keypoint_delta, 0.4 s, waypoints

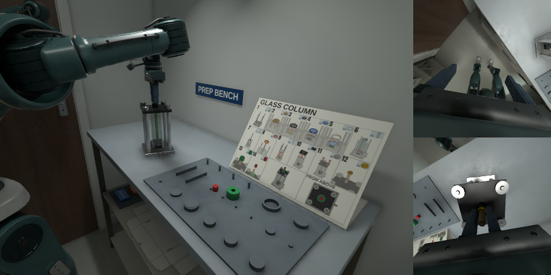R -213 177 894, 0 100 0, -49 0 87, 20. L -614 73 873, 0 100 0, 97 0 -25, 110. Base. Camera 412, 1 36 93, 100 -3 0

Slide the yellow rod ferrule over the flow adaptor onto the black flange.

R500501500498501504502501496
